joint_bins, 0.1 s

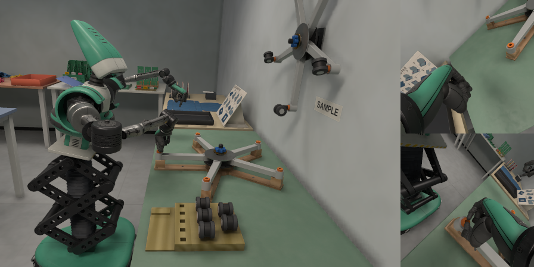R joints 96 62 -86 122 115 -65 -53, 384 -102 87, 0 0 -100, -27 96 0, 0, tips 18 37 105, 19 57 106, 6 44 75, -10 40 66, -22 39 60. L joints 88 95 -59 116 89 -68 17, 481 398 206, 0 -1 -100, -99 10 0, 0, tips 21 -44 80, 18 -48 125, 6 -44 74, -10 -40 66, -22 -39 60. Torso joints 171. Base. Camera 449 -1339 590, 9 95 -31, 100 -8 6

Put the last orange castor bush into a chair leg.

128 128 128 128 128 128 128 15 128 128 128 128 128 128 128 128 128 128 128 128 128 128 128 128 128 128 128 128 128 128 0 128 128 128 128 128 128 128 128 128 128 128 128 128 128 128 128 128 128 128
